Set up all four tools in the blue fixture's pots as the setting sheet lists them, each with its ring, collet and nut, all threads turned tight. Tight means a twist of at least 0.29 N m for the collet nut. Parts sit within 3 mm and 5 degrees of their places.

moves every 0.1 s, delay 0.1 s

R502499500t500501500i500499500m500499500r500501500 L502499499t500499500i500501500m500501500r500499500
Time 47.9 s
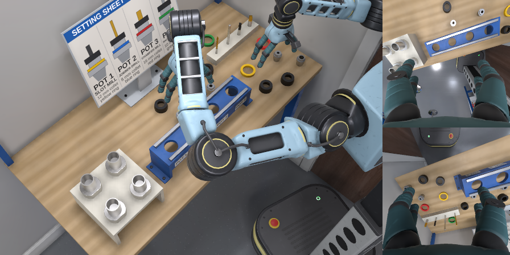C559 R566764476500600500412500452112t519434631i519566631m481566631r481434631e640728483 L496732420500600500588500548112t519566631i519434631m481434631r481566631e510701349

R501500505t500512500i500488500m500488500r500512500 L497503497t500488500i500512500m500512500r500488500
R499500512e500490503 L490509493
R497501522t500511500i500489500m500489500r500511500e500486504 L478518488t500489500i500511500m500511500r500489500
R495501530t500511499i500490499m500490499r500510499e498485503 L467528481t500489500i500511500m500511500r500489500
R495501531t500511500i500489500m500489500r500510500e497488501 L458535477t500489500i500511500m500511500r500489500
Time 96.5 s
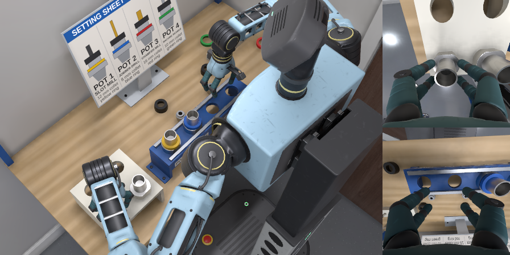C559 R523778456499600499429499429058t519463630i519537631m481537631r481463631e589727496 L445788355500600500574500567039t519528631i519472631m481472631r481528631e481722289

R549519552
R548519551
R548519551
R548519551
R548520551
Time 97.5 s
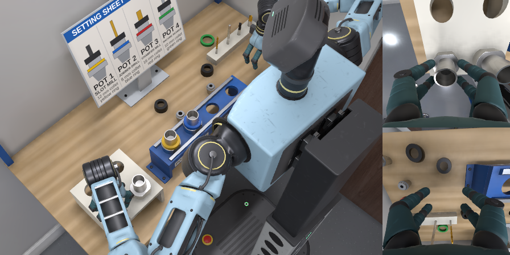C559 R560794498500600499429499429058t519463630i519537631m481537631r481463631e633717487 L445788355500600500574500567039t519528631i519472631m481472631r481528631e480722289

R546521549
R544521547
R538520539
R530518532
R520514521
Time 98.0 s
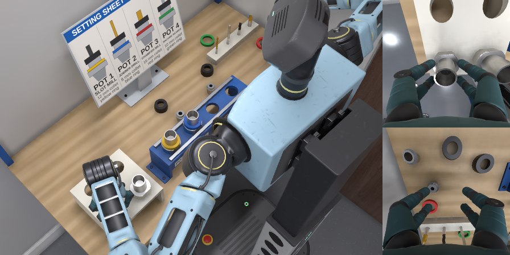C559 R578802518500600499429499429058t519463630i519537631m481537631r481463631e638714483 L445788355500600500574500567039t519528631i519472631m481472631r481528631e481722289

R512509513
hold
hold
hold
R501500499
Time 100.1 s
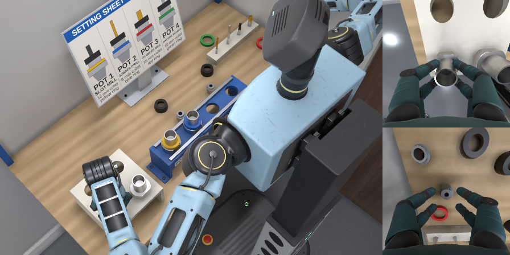C559 R583812523500600499429500429035t519475631i519526631m481526631r481475631e636717484 L444788355500600499574500567021t519518632i519481632m481482631r481518632e480722289

R500519499t500509498i500486496m500486496r500514496 L500500499500501500500t500486494i500518492m500517493r500481492
R500511499t500499501i500501501m500502501r500498501 Lt500477489i500531484m500530484r500469483
Rt500498501i500503501 Lt500477489i500532483m500531483r500468482
L500499499501501501500t499476488i500534480m500533480r500466479
R501500499 Lt499474487i500538476m500536477r500464476
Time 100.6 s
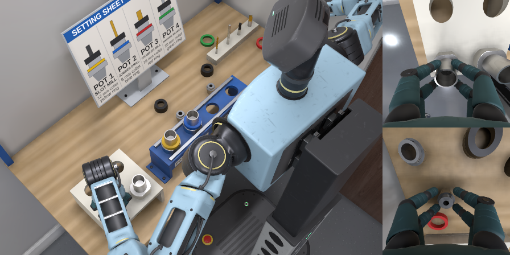C559 R583819523500600500429500429028t519477631i519521630m481521631r481479631e634720486 L444789355500600499575501566016t520516630i519483630m481485630r481515630e480722289

L500499499500501500500t498472484i500541472m500539473r500461472
L500499499500501500500m500538473
Li500540472m500537474
L500498499
L501492499500499500500
L501483499500497500500t498475487i500537476m500533478r500465477
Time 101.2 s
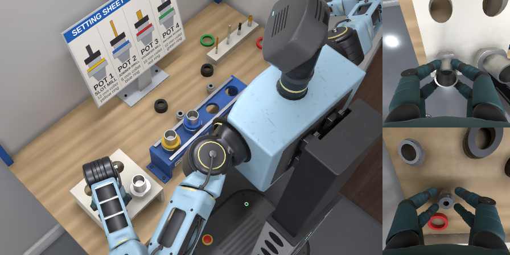C559 R583819523500600500429500429030t519477631i519523631m481523631r481477631e634720486 L444789355499600500576501565015t520515630i519484630m481487630r481514630e481722289

L501468500t498473485i500540472m501536474r500462473e504504499
L501452500m500537473r500461472e504505499
L502438500e500504501
L503422501e492497502
L504418504e483484504
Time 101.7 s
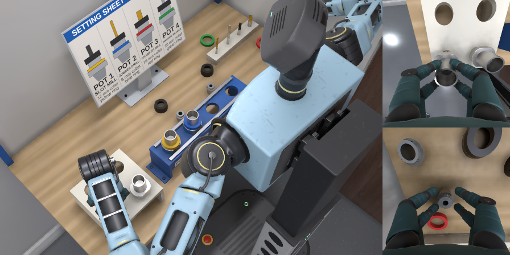C559 R583819523500600500429500429030t519477631i519523631m481523631r481477631e634720485 L444777355500600500574500567013t521513629i519484630m481487630r481514630e482723288

L507420509500500500500e476475507
L514429522e467467512
L522438535e457469521
L529453548
L534466557
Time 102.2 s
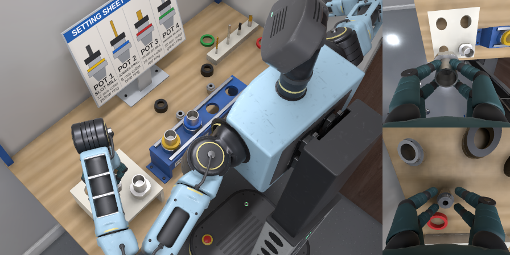C559 R583819522500600500429500429030t519477631i519523631m481523631r481477631e634720486 L447748360499600500574501567013t521513629i519484630m481487630r481514630e473714292

L538479562
L540487564
L542493564
L543496563e457478574
L546498562
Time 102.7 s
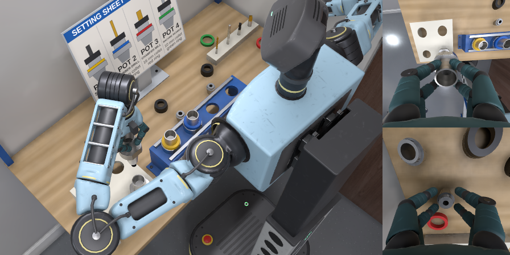C559 R583819523500600500429500429030t519477631i519523631m481523631r481477631e634720486 L460740384499600499574502567013t521513629i519484630m481487630r481514630e451706312

L547498561
L549498560
L550498559e491482586
L552498557e500484585
L553497555e509484583
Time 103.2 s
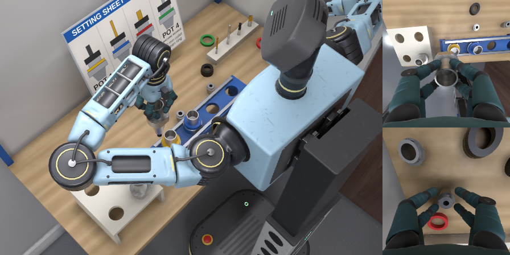C559 R583819523500600500429500429030t519477631i519523631m481523631r481477631e634720485 L478741409499600499574502567013t521513629i519484630m481487630r481514630e440698345

L554497554e517486580
L555497554e524487577
L555497553e531489573
L556497552e536492568
L556499551e541494563
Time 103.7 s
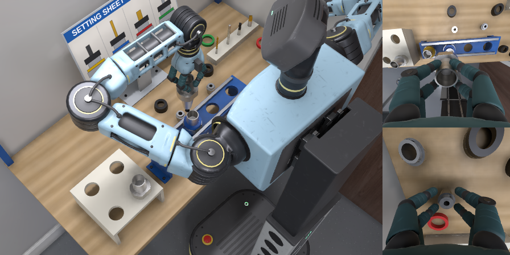C559 R583819523500600500429500429030t519477631i519523631m481523631r481477631e634720485 L499742432499600498574502567013t521513629i519484630m481487630r481514630e446692378

L556502550e546497559
L555505550e549501554
L554510549e553504550
L551517546e553509544
L547524541e550515537
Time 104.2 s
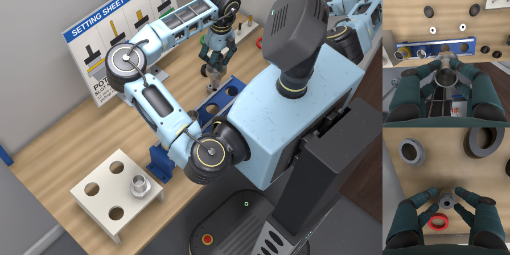C559 R583819523500600500429500429030t519477631i519523631m481523631r481477631e634720485 L520745453499600498574502567013t521513629i519484630m481487630r481514630e464692402

L536529531e539520527
L524529520
L513522510
L506513504
L502505500
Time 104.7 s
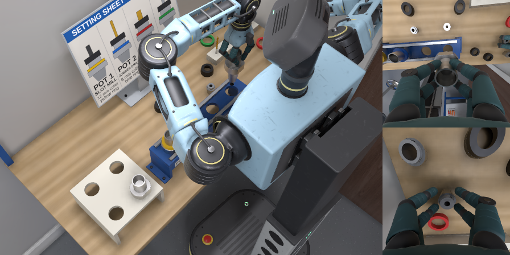C559 R583819523500600500429500429030t519477631i519523631m481523631r481477631e634720485 L534757466499600499574502567013t521513629i519484630m481487630r481514630e479699413

L501500499
hold
hold
hold
hold
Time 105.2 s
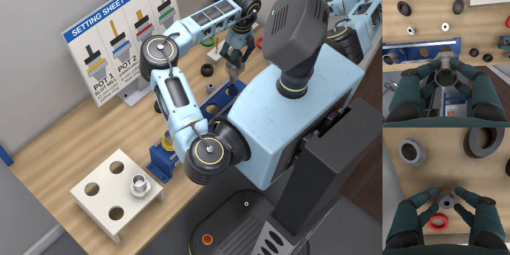C559 R583819523500600500429500429030t519477631i519523631m481523631r481477631e634720485 L534759467499600499574501567013t521513629i519484630m481487630r481514630e479700413

hold
hold
R500498498 L500494497
L500494496
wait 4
L500505499
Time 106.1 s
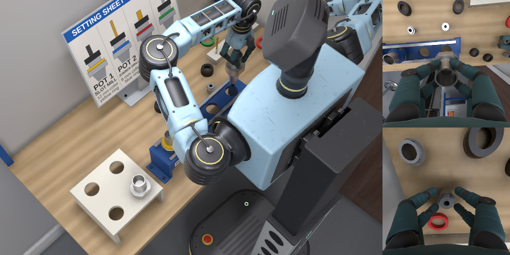C559 R583819523500600500429500429030t519477631i519523631m481523631r481477631e634720485 L534759466499600500574501567013t521513629i519484630m481487630r481514630e479700413

L499516499501500499500
L499530499
L499539498
L500542498
L500542498
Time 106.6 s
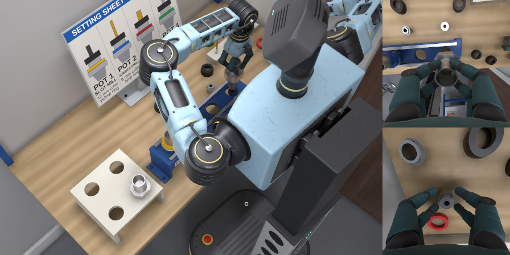C559 R583819523500600500429500429030t519477631i519523631m481523631r481477631e634720485 L534770467500600500574500567013t521513629i519484630m481487630r481514630e479704413

L500537497
L500532497
L500525497
L500519498
L500513498
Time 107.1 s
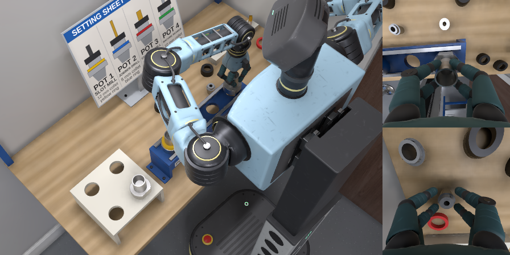C559 R583819523500600500429500429030t519477631i519523631m481523631r481477631e634720485 L534786466500600500574500567013t521513629i519484630m481487630r481514630e480712414

L500507498
R499499498 L499503499
L499499499
hold
hold
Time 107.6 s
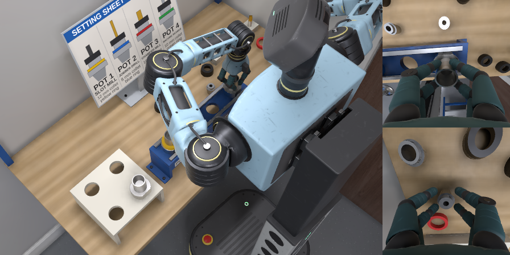C559 R583819523500600500429500429030t519477631i519523631m481523631r481477631e634720485 L534789466500600500574500567012t521513629i519484630m481487630r481514630e481714414

Rt500506500i500495500m500494500r500506500 L499501499m500536474r500462473
Rt500512500i500489500m500488500r500511500 L499499499t498483492i500530483m500527484r500472483
R500499499500499500500t500502500i500498500m500497500r500502500 L499491499t498500499i500508496m500505497r500494497
Rt500504499i500492498m500492498r500508498 L498480499t498513502i500490500m500488501r500512501
Rt500504500i500495500m500496500r500505500 L492465496t498516502i500488501m500485501r500514501
R500498498500499500500t500505500i500496500r500505500 L483453492t498515502i500487501m500485501r500514501
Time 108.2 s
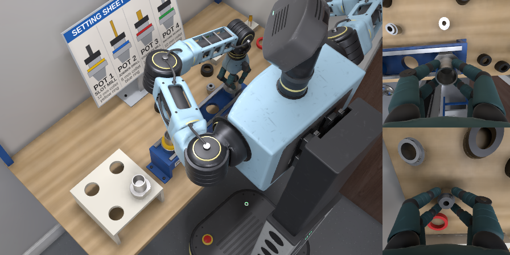C559 R583819523500600500430500429015t519484631i519516630m481515631r481485631e634720485 L534786466500600500574499567024t520520630i519480630m481481630r481520631e480713414

Rt500499500i500501500m500501500r500499500 L468455485t499506501i500493501m500492501r500511500
R500498498500499500500t500502499i500496498m500495498r500504498 L453462480t499500500i500498500m500498500r500503500
Ri500495498 L442470475m500501500r500499500
R500497499501499500500t500503499 L436476473r500497500
R500491499501501500500 L434480471
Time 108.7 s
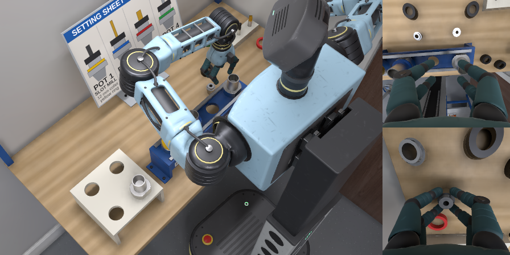C559 R583819523500600499431499428011t519486631i519514630m481512631r481487630e634720485 L519770460501600501574499567041t519528631i519471631m481471631r481530631e467704407

R499481498501502500500r500504499 L433482471
R498464496 L433483471
R495449493 L432483471
R490439487t500503499r500505499 L432483470
R484435481i500495498m500495498r500505498 L432483470
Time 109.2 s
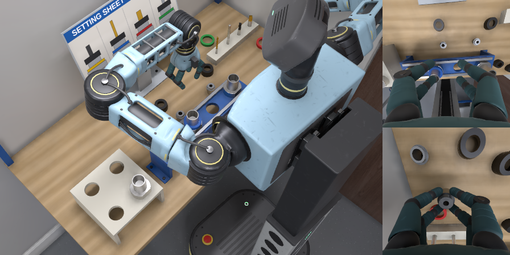C559 R582807522500600501429500429011t519486631i519513630m481512630r481488630e637716484 L492763450501600501574498567040t519528631i519472631m481472631r481529631e450701388

R477437473499500500500t500504499i500494498m500494498r500506498 L432482470
R472441467 L432482471
R466448461m500495498r500505498 L433483471e488494455
R462455456 L434484471
R459462452 L440485474
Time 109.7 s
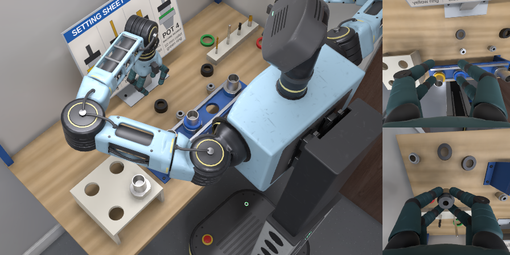C559 R572784510500600501429500429010t519487631i519513630m481510630r481489630e641711481 L465756439501600501574499567040t519528631i519472631m481472631r481528631e441699367

R456467449 L448487477
R454473447e469510523 L462490482
R453477446 L474493488
R453481446 L486496493
R453485445 L494498496
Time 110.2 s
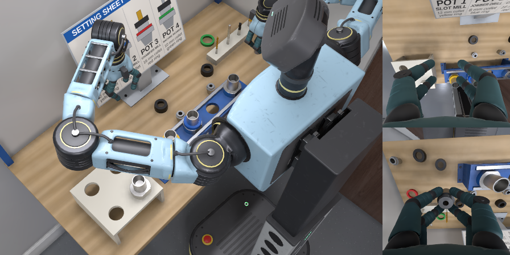C559 R554772490500600500429500429010t519487631i519513630m481510630r481489630e632714488 L448752432501600501574499567040t519528631i519472631m481472631r481528631e439699355

R452488444
R452490444
R452491444
R452492444t499504498m500497499r500503499e424511509
R452493443e421508502
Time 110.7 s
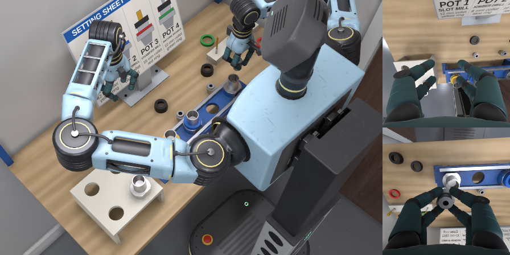C559 R534768468500600500429500429010t519487631i519513630m481510630r481489630e608721497 L447751431500600500574500567040t519528631i519472631m481472631r481528631e439699355

R452495443
R452496443
R452498444
R453501445
R455504447
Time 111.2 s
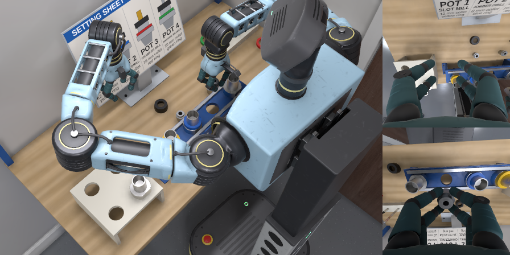C559 R515767446501600500429501429010t519487630i519513630m481511630r481489630e576724495 L447752431500600500574500567040t519528631i519472631m481472631r481528631e439698355

R461509454
R470513464
R481514477
R489512487
hold
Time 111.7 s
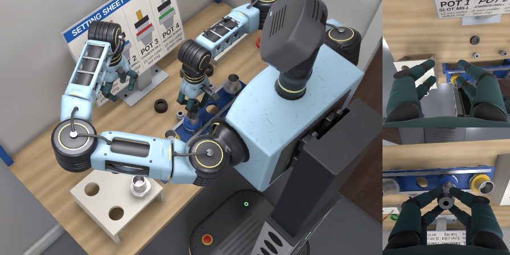C559 R501771430501600500429501429010t519487630i519513630m481511630r481489630e555726484 L446752431500600500574499567040t519528631i519472631m481472631r481528631e439698355

R499504498
hold
hold
hold
hold
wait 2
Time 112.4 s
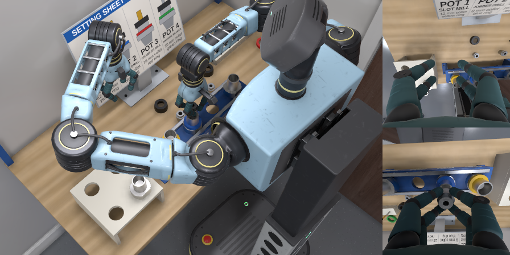C559 R500772429500600500429500429010t519487630i519513630m481511630r481489630e554727483 L446752431500600500574499567040t519528631i519472631m481472631r481528631e439698355

R503499501 L503500501
R503500501 L503500502
R503500501
hold
L502499500
hold
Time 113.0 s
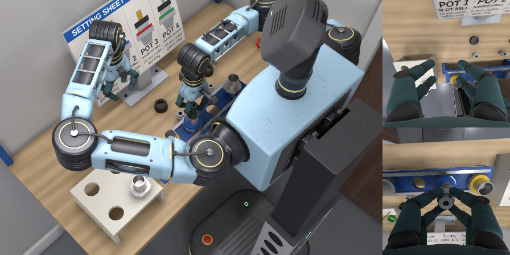C559 R500773430500600500429500429010t519487630i519513630m481511630r481489630e555727483 L447752432500600500574499567040t519528631i519472631m481472631r481528631e439698355

hold
R501506500
R501513500
R502518500
R502518500
R502515500
R502511500
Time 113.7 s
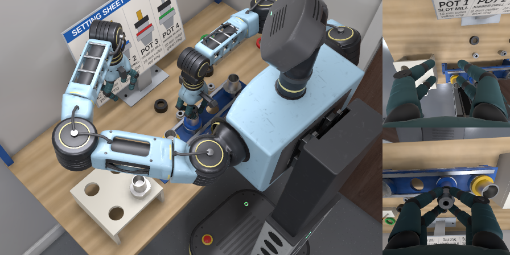C559 R500778430500600500429500429010t519487630i519513630m481511630r481489630e555729483 L447752432500600500574499567040t519528631i519472631m481472631r481528631e439698355

R501506500
hold
hold
Ri501493498m501497499r501503499
hold
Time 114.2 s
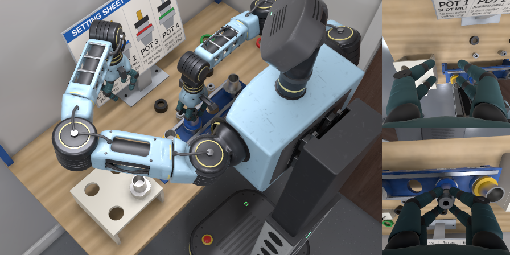C559 R500781430500600500429500429010t519487630i519513630m481511630r481489630e556731483 L447752432500600500574499567040t519528631i519472631m481472631r481528631e439698355

hold
Rt500502499i500497498m500498499r500502499
Rt500501500i500500499m500499500r500501500
Rt500498500i500502500m500502500r500498500
R502499500500499500500t500496500i500504500m500504500r500495500
R502498500500500500500t500489500i500511500m500513500r500487500
R502496500t500478500i500522500m500525500r500476500
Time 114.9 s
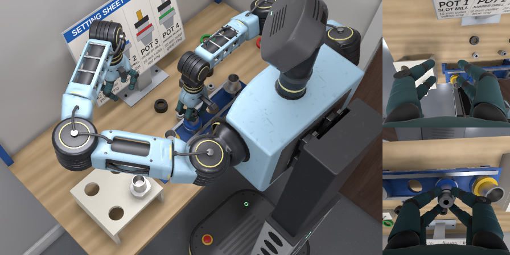C559 R500781430500600500430500429017t519484630i519517630m481514630r481486630e556731483 L447752432500600500574499567040t519528631i519472631m481472631r481528631e439698355

R502489500t500484500i500517500m500520500r500481500
R502480503i500509500m500511500r500489500
R507472513e506485510
R512468526
R519470541
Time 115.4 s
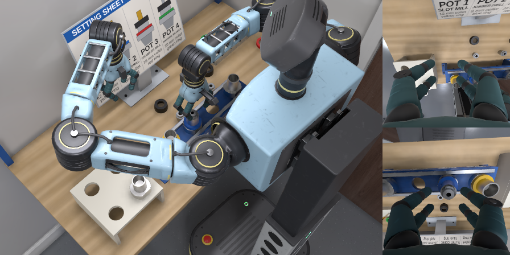C559 R501774432500600500429500429051t519466631i519533631m481533631r481467631e556728484 L447752432501600501574499567040t519528631i519472631m481472631r481528631e439699355

R524474552
R527480559
R528484562
R529488564
R529491565
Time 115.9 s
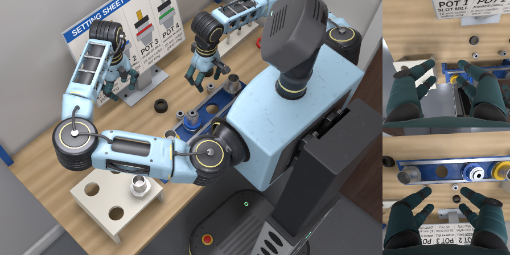C559 R510765453499600499429499429051t519466631i519533631m481534631r481467631e572723494 L447752432500600501574499567040t519528631i519472631m481472631r481528631e439699355

R529493565
R530494565
R530495565
R529496563e542491501
R526499558e536490500
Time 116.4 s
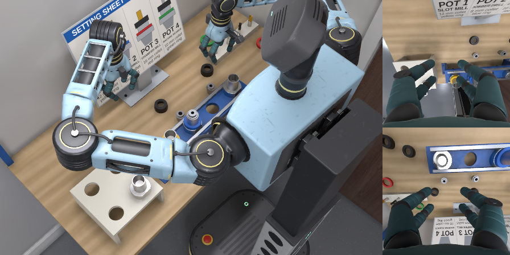C559 R521762479499600499429499429051t519466631i519533631m481534631r481467631e593720498 L447752432500600500574499567040t519528631i519472631m481472631r481528631e439699355

R523501550e528492499
R517504537
R512505525
hold
hold
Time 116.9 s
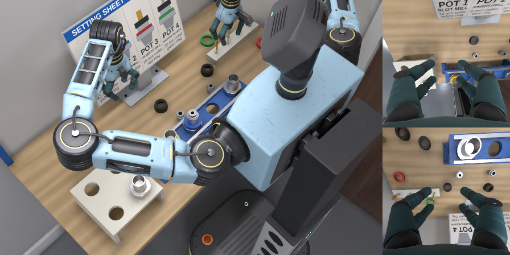C559 R529764496500600499429499429051t519466631i519533631m481534631r481467631e605718498 L447752432500600500574499567040t519528631i519472631m481472631r481528631e439699355

hold
R501500500
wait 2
B498499505
B494496520
R501499498 B489492537
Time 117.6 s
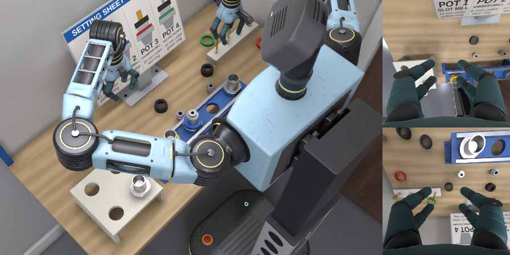C559 R529764497500600500430500429051t519466631i519533631m481534631r481467631e605718498 L447752431500600500574499567040t519528631i519472631m481472631r481528631e440699355

B486490549
B485490549
B488492539
B493496520
hold
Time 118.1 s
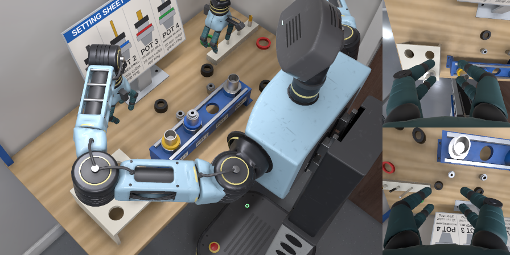C559 R519764488500600500441500419051t519466631i519533631m481534631r481467631e594718501 L449751411500600501563499578040t519528631i519472631m481472631r481528631e453699334

hold
hold
hold
hold
R502500499 L502500498
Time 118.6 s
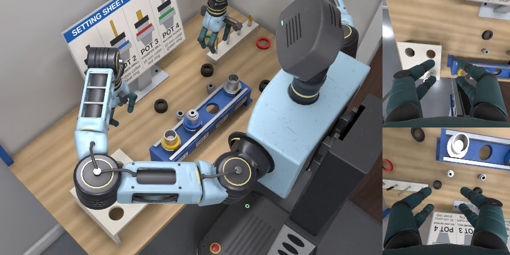C559 R518764489500600500442500419051t519466631i519533631m481534631r481467631e594718501 L448752410500600500562499578040t519528631i519472631m481472631r481528631e453699333

R500505500e498506500 L500505500e500506502
R500513500e498513500 L500513500e500513502
R500521499e498522500 L500521500e500522502
R501528499e499528500 L501528499e500528501
R501534499e499533500 L501535499e499533501
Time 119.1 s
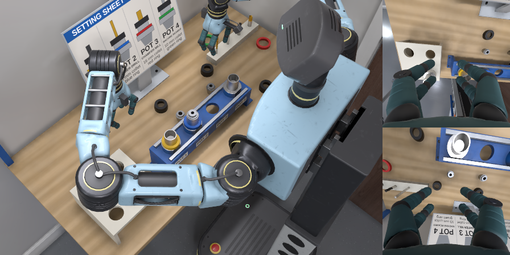C559 R518768488500600500442500419051t519466631i519533631m481534631r481467631e593721501 L448755410500600500562499578040t519528631i519472631m481472631r481528631e453702334

R501535499e499533500 L501535499e499533501
R501532499e499531500 L501533499e499531501
R501529499e499528500 L501529499e500528501
R501529499e499529500 L501528499e500528501
R501529499e499529500 L501528499e500529501
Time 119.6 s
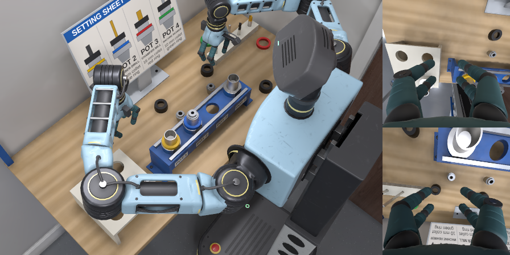C559 R518781488500600500442500419051t519466631i519533631m481534631r481467631e594733501 L448769410500600500562499578040t519528631i519472631m481472631r481528631e453715333

R501528500e499530500 L501528499e500530502
R501528500e499530500 L500528499e500530502
R501527500e499530500 L500527499e500530502
R501523499e498528500 L501523499e500528502
R501515499e498520500 L501516499e500520502
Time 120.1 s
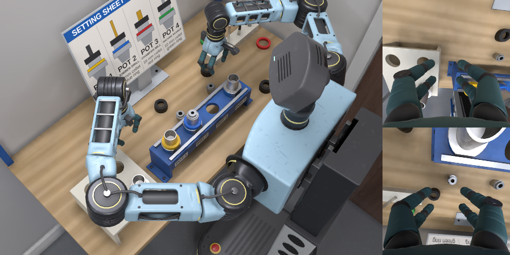C559 R518792488500600500442500419051t519466631i519533631m481534631r481467631e594745501 L448780410500600500562499578040t519528631i519472631m481472631r481528631e453726333

hold
hold
hold
hold
R499504504500491500500 L501500500
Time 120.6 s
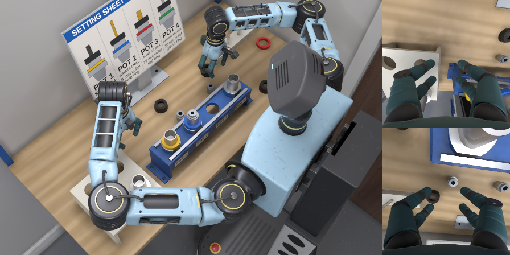C559 R518796488500600500442500419051t519466631i519533631m481534631r481467631e594750501 L448784410500600500562500578040t519528631i519472631m481472631r481528631e453731333

R498508509500480500500
R497514517500465500500
R497519524500453500500
R496522528501445500500
R495523530501441501500
